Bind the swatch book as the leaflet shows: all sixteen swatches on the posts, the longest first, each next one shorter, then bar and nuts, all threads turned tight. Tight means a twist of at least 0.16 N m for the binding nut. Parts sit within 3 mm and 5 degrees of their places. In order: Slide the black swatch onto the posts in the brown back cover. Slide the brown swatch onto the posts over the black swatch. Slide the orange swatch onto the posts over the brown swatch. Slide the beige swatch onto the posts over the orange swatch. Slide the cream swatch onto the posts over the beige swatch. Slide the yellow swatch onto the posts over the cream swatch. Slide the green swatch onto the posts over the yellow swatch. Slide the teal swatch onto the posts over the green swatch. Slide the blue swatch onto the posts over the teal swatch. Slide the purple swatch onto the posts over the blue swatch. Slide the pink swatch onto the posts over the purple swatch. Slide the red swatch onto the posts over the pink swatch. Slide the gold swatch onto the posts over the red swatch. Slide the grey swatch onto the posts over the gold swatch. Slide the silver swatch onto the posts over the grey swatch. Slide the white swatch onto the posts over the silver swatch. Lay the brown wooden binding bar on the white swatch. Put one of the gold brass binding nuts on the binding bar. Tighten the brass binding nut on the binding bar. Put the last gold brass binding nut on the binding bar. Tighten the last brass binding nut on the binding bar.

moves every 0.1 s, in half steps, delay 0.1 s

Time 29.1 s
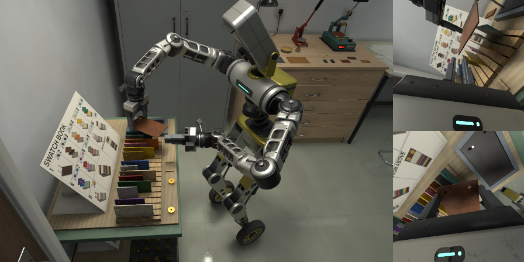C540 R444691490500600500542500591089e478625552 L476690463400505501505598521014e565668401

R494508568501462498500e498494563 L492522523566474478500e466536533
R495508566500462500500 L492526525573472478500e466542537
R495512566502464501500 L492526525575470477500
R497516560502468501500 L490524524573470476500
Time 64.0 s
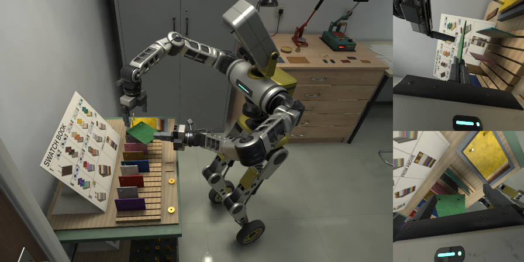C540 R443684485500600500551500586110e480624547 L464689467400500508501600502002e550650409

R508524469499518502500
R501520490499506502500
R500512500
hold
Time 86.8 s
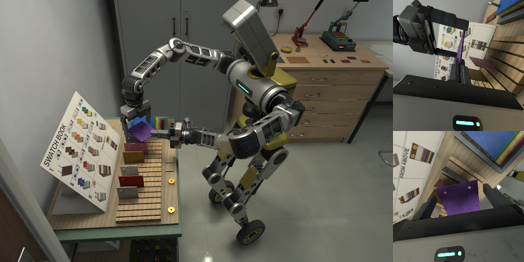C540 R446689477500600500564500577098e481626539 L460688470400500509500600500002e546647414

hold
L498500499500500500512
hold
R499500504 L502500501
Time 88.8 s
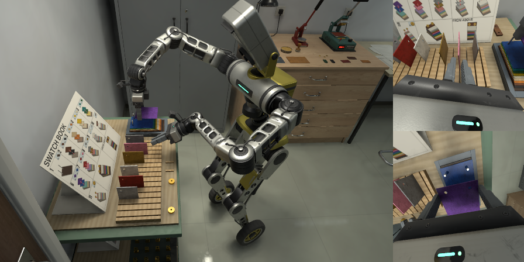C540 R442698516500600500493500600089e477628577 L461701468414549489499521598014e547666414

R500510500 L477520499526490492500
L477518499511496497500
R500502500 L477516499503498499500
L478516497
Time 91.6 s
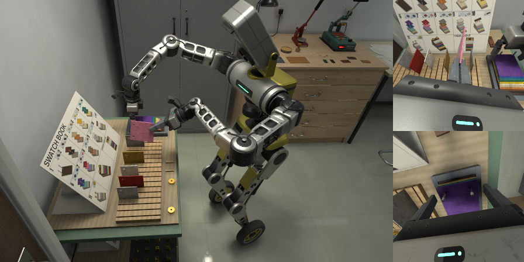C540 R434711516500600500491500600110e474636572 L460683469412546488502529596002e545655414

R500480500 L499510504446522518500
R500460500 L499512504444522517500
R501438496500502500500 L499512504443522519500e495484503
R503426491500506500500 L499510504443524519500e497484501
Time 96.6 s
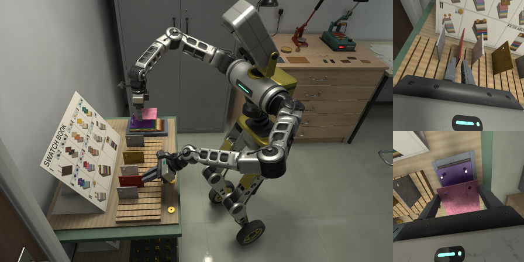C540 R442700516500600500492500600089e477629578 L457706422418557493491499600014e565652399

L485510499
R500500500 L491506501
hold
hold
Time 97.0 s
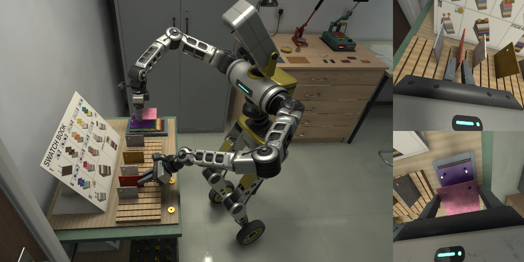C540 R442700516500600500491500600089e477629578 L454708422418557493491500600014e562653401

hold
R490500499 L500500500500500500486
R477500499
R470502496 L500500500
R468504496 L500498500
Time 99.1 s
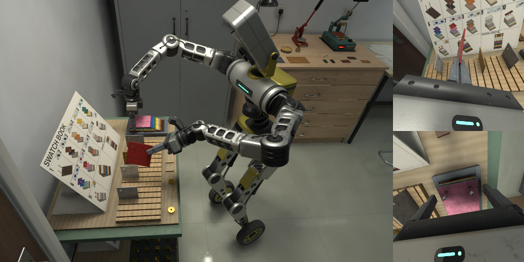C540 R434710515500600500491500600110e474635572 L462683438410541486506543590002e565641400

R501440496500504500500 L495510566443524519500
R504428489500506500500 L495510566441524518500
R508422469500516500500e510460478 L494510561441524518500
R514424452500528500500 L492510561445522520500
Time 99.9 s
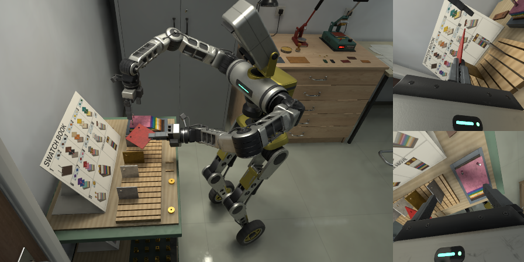C540 R438684501500600500521500598110e477624562 L459688464400506500506597525002e546645413

R523504417500548500500 L497504528472512508500e491518509
R523510425500544500500 L497504522481508506500
R518516439500536500500 L498500512488504504500
R513522454499528502500
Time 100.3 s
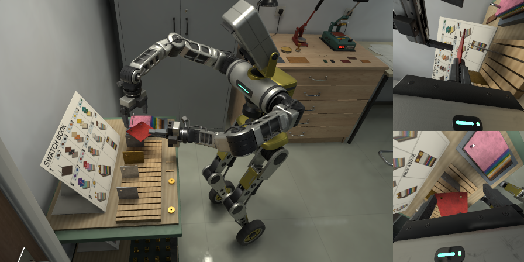C540 R444684483500600500554500584110e480624546 L458689471400500508501600502002e543647416

R506524475 L500500500
R501520492500504500500
R500512500
hold
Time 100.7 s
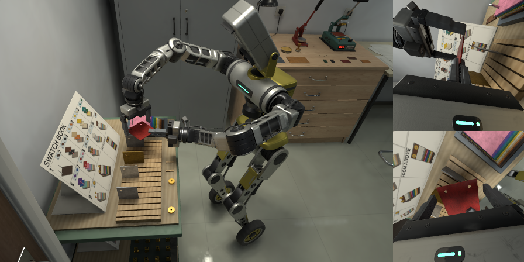C540 R446689477500600500565500576110e481627539 L458688472400500509500600500002e543647416

R500500500
hold
R500500500500500500465
hold
hold
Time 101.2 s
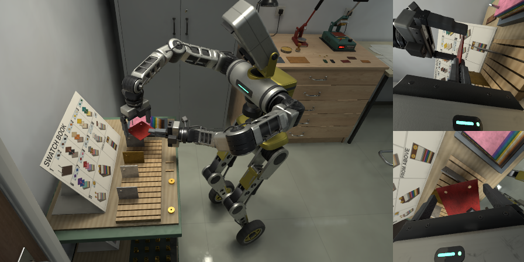C540 R446689477500600500565500576098e481627540 L458688472400500509500600500002e543647416

hold
L500500500500500500512
hold
hold
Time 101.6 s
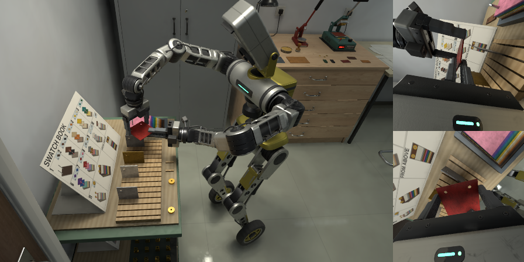C540 R446689477500600500565500576089e481627540 L458688472400500509500600500014e543647416

hold
R499500502500498500500 L503500499
R498502512498492499500 L511500499
R497502527498486499500 L520500498503500499500e514514484
R497504541500478500500 L525502494511496497500e521526475
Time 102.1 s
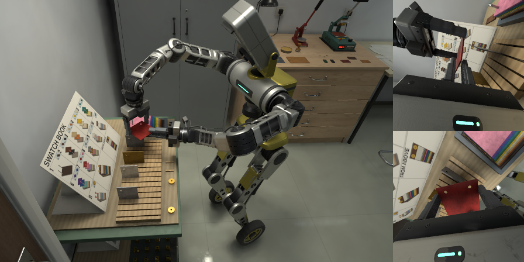C540 R445690478500600500563500578089e480627541 L459688472400500509500600500014e543647416

R497506547500472500500 L527508488522490492500e520526477
R496506556500468500500 L518512483535484489500e513526487
R494506563500464500500 L506516481549480485500
R495508566500462500500 L495520477561476480500
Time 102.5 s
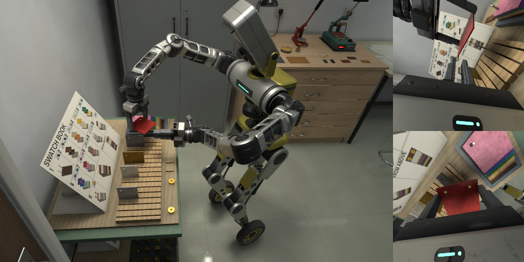C540 R445691488500600500546500589089e478625552 L464690469400504502505599516014e547652412

R495508566501462498500e499496561 L489522475568474479500
R495510566502462501500 L488524473571472477500
R496512564502464501500 L488524473573470476500e508522496
R495516559500468500500 L488524473573470476500e508516496
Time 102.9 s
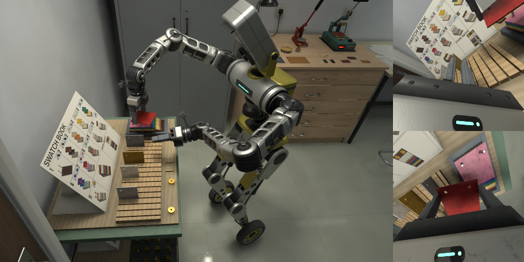C540 R443693502500600500519500598089e477625565 L462695464403522489511577562014e549659410

R495518553501470498500 L487524475573470476500e511516493
R496520543501476498500 L487522475568472479500e514514490
R497520533500482500500 L489520477561476480500
R498518518500490500500 L485522480552480484500
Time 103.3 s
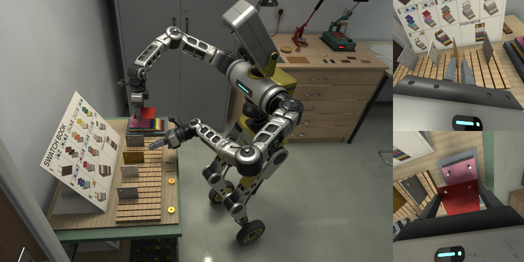C540 R442696514500600500496500600089e477627576 L459700458412545487502532595014e552663409

R498516506 L480522483542484487500
R500510500 L479520489526490492500
R500506500 L477518494510496495500
R500502500 L477518499
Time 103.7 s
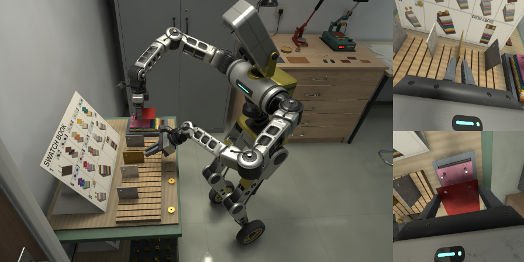C540 R442700516500600500492500600089e477629578 L456704455418557493492501600014e553666409

L477516499500500500500
L482514498
L486510497
L492506499
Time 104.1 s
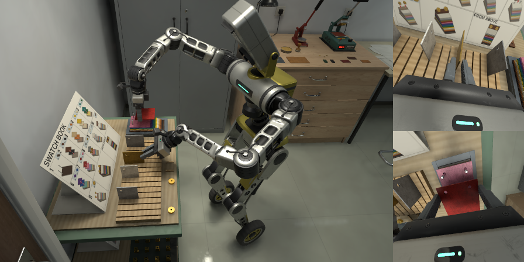C540 R442700516500600500492500600089e477629578 L451708454419558493491500600014e550668411

hold
hold
hold
R490500499 L500500500500500500486
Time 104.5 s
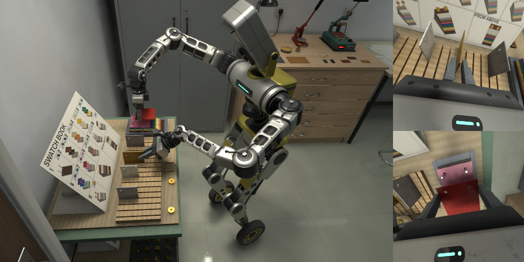C540 R442700516500600500492500600089e477629578 L450708454418557493492500600014e550668412

R480500497
R472502497
R469504498 L500498500
R475506498 L500494500
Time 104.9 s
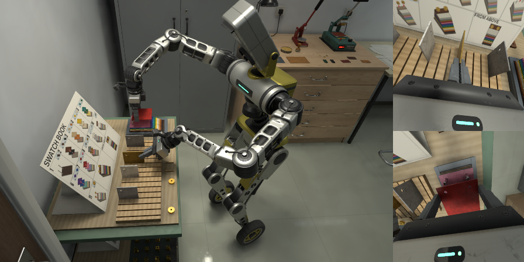C540 R437700516500600500492500600089e476630575 L450708454418557493492500600002e550668412

R485510499 L500486500
R494510500 L502468501
R498512499 L504450501e501468492
R500516500 L510436501e501458490
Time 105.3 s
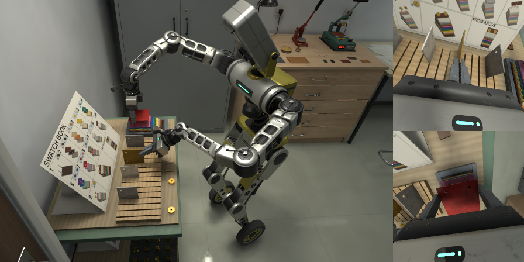C540 R435702516500600500492500600089e475632573 L450704454418557493492500600002e550666412

R500520500 L518428502e506460487
R500522500 L523426501497500501500e508462488
R500522500 L524432504495502503500e508460490
R500522500 L524446510484506505500
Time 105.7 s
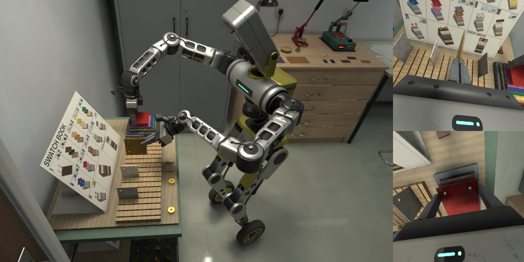C540 R435707515500600500492500600089e475633573 L454688455418557493492501600002e551658409

R502518501500500500521 L520464515472512509500
L515486520460516512500
R500502500 L509504522453518516500
L504510527446522518500
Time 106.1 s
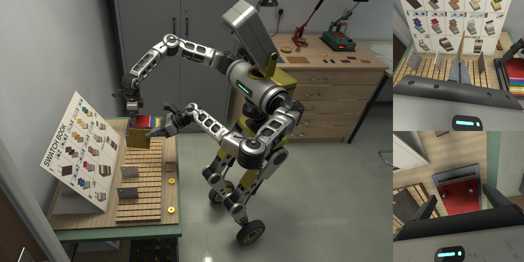C540 R435710516500600500492500600110e474635573 L458682458413548488500524597002e551652408

R500496500 L499512527441524518500
R500472500 L497512527436526521500e482496515
R501442498 L497512527435526523500e483494513
R505416485500508500500 L499510527436526521500e485494514
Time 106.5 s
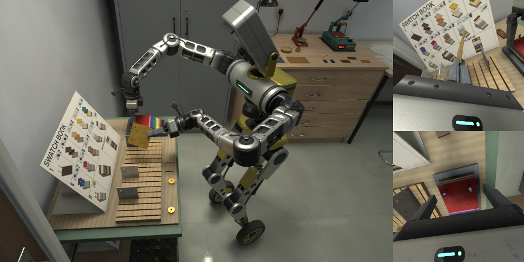C540 R435706516500600500492500600110e475634573 L458685464405529487510565575002e548652411

R509404467500520500500 L498510525436526521500e485498514
R515410444500534500500 L497510522439526520500e487492515
R521428425500544500500 L497510520441524518500
R525460411500550500500 L496508518448520516500
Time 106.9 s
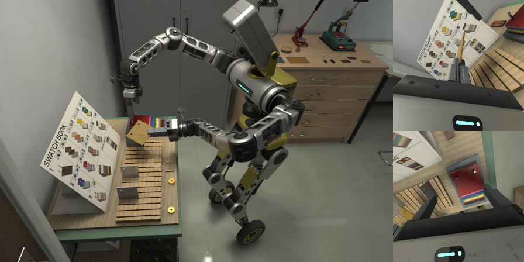C540 R437686507500600499511501599110e477625569 L457687469401510497508593535002e545651414

R527488406501554498500 L497506516455518515500
R527504408501554498500e513500411 L496504511465514511500
R523508413500550500500e517502417 L497504508476510509500
R520516429499542502500 L501502504488506504500
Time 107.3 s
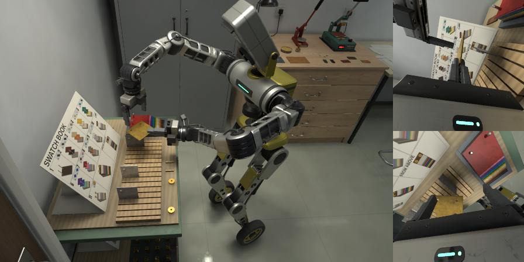C540 R443684487501600500548500588110e479623551 L457688472400501507501600503002e543650416

R516524444499532502500
R508526471500518500500
R501520490
R498512499
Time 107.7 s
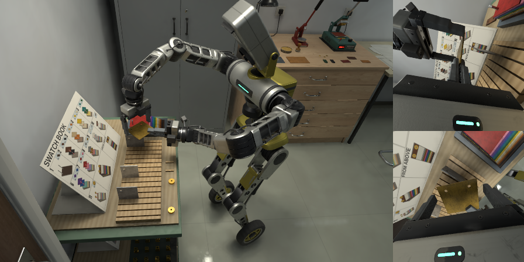C540 R446688477500600500565500576110e481626540 L457688473400500509500600500002e543649416

hold
L500500500
hold
R500498500500500500465
hold
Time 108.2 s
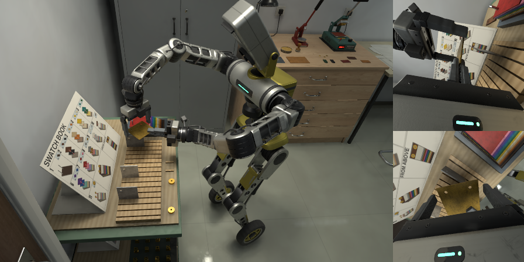C540 R446689477500600500564500576110e481627539 L457688473400500509500600500002e543649416

R500500500
hold
L499500502500500500512
hold
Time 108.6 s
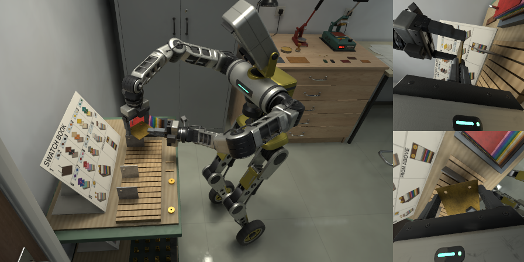C540 R446689477500600500564500576089e481626539 L457688473400500509500600500002e543650416

hold
hold
R501500503500498500500 L503500499
R499502515500492500500 L511500497
R497502527500486500500 L520500498
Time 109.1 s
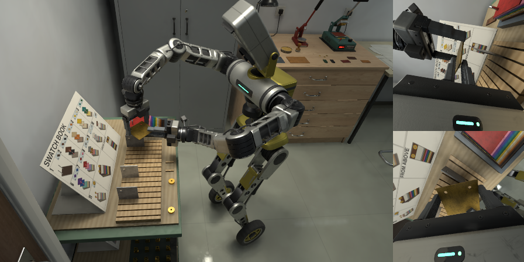C540 R446689477500600500564500577089e481626540 L457688473400500509500600500014e543650416

R497504539500478500500 L525504500509496497500e503498497
R497506547500472500500 L525508502522490492500e500508500
R496506558500468500500 L515512505538484487500
R496508562500464500500 L503516509550480483500
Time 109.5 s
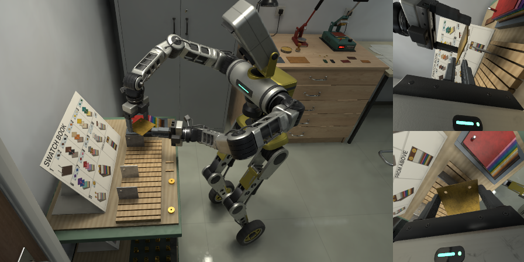C540 R445690485500600500551500586089e479625548 L462689473400502506502600508014e544650415

R495508566500462500500 L492518512559476482500
R494508568500462500500 L485522514566474480500e484540522
R495510566501462498500 L483524513573470478500e487540521
R494512563503464499500 L484524516576470475500e489540521
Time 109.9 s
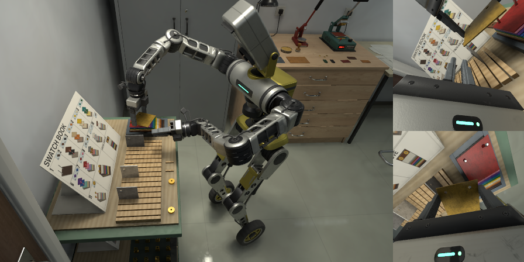C540 R444692499500600499526501597089e477625562 L461693475402516492510586550014e542659418

R495514559502468501500 L485524514574470474500e491538520
R495518553500470500500 L484524516573472478500e494536519
R496520543500476500500 L485522514568472479500e496536518
R497522533500482500500 L485522512561476480500e499534516
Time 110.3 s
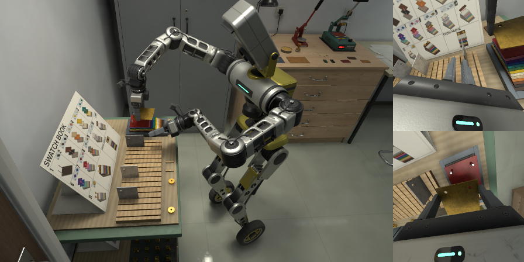C540 R443695512500600500500500600089e477627574 L457698478409540486506544590014e540667422

R499518516500490500500 L482522509552480484500
R500514506 L478522508542484487500
R500510500 L475520504526490492500
R500506500 L475518500509496497500
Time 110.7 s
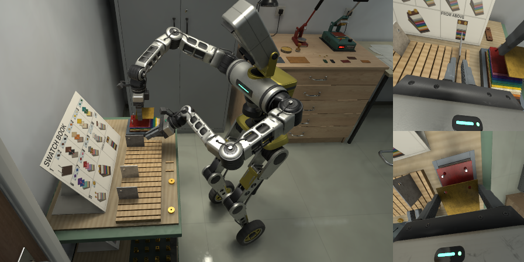C540 R442699516500600500492500600089e477629578 L453703481417556492493505600014e540674426

L477516499
L480516497500500500500
L482514496
L484510499
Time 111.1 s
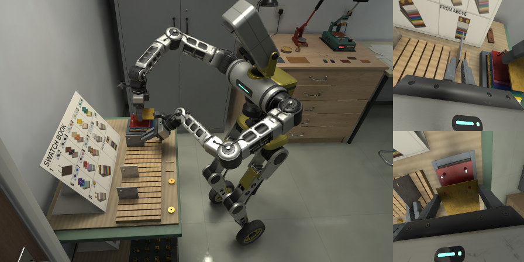C540 R442700516500600500492500600089e477629578 L448707480419558493491500600014e539676428

hold
L497502501
hold
hold
R490500499 L501500498500500500486
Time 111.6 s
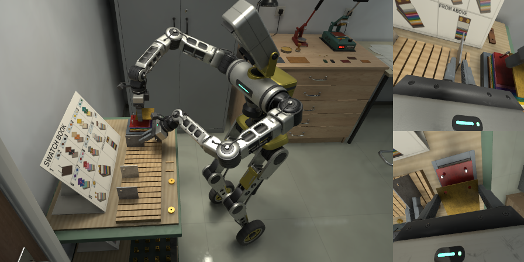C540 R442700516500600500492500600089e477629578 L446708480418557493491500600014e538676430

R478500497
R470502496500498500500 L500500500
R468504496
R475508498 L500494500
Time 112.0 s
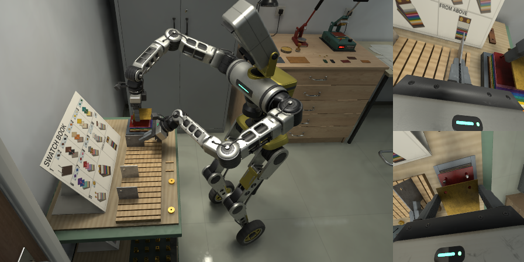C540 R438700516500600500491500600089e476630576 L446708480418557493491500600002e538676429

R485510499 L500486500
R494510500 L502468501
R498512499 L504450501e494470492
R500516500 L510434501e493460489
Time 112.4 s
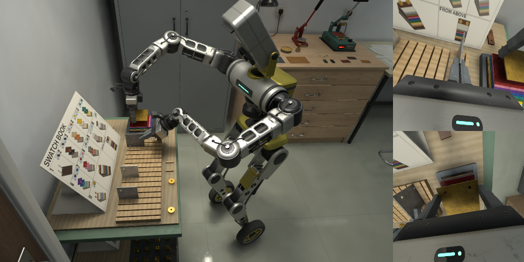C540 R435702515500600500491500600089e475632573 L446705480418557493491500600002e538675429

R500518500 L518428502
R502518501 L523428501
R502520501 L525432500495502503500
R500520500e499502496 L523446499484506505500
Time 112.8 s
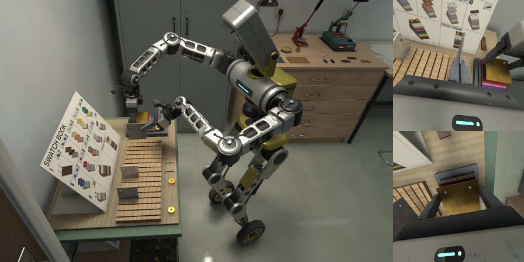C540 R435706515500600500491500600089e475633573 L450690481418557493491500600002e537667427

R500516500500500500521 L522464499472512509500
R500506500 L518486497460516514500
L512502496453518516500e503476491
L506508494446522518500
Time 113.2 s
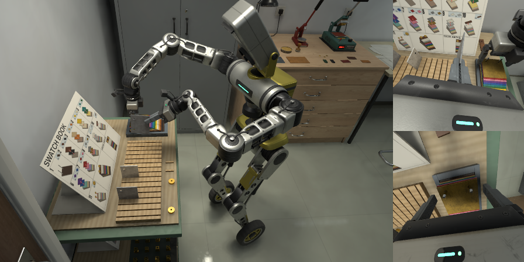C540 R435709515500600500491500600110e475634572 L454682480414550489499520598002e538661424

R500496500 L503510492441524518500
R500472500 L501512492437526519500
R501444496500502500500 L501512490434526520500
R506418483500510500500 L502512488434526522500e509482486
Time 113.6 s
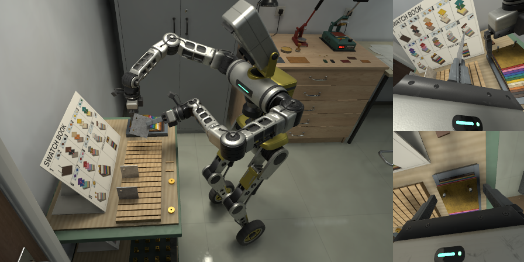C540 R435707516500600500491500600110e475633573 L455684479406532487509560579002e539657422

R510406465500520500500 L502512488436526521500e508478488
R515414442500534500500 L502510488439524520500e506476487
R521432425501544498500 L500510487443524519500
R525460413501550498500 L499510489448522516500
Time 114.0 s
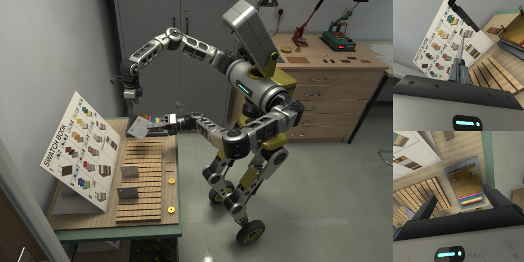C540 R437688508499600499506501600110e477625568 L456687476401512495509591539002e540653419

R527488408500554500500e509486417 L499506489455518515500
R526504410500554500500 L501504492465514511500
R523508413500550500500 L500504494477510507500
R520516429500542500500 L499502497488504504500
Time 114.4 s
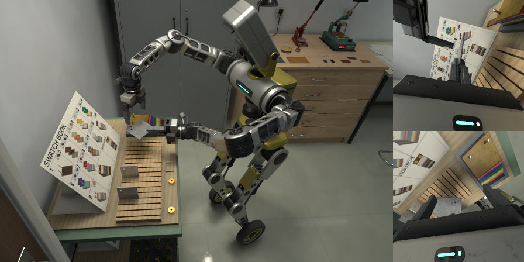C540 R442683489500600500544500590110e479623551 L456688474400501507502600505002e542650417

R516524446500532500500
R508524471499518502500 L499500502
R501520490
R500512500
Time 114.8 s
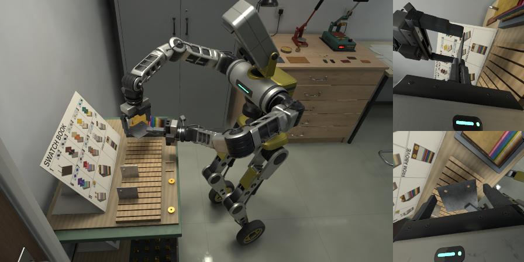C540 R446688477500600500564500576110e481626539 L456688474400500509500600500002e542650417

hold
hold
hold
R500498500500500500465
hold
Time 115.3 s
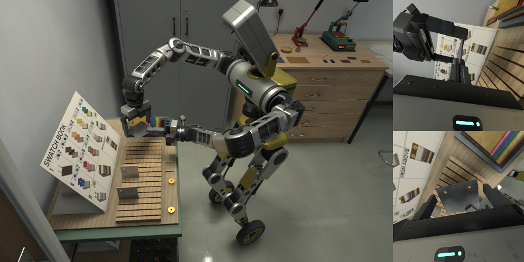C540 R446689477500600500565500576110e481626540 L455688474400500509500600500002e542650417

R500500500
hold
L500500500500500500512
hold
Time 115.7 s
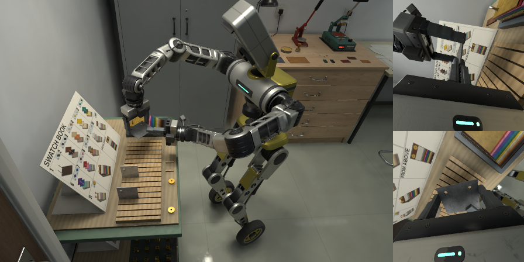C540 R446689477500600500565500576089e481626540 L456688474400500509500600500002e542650417

hold
hold
R499500508500496500500 L504500499
R497502520500488500500 L515500499
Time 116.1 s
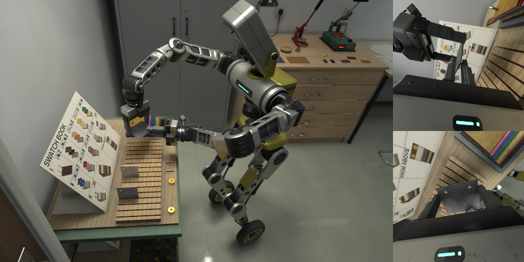C540 R446689477500600500564500577089e481626540 L456688474400500509500600500014e542650417

R497504533498482499500 L527502490505498497500
R496504543500476500500 L531504477512494496500e520500479
R495506553500470500500 L523508461524490491500e526502473
R495508559501466498500 L514512446535486489500e531510470
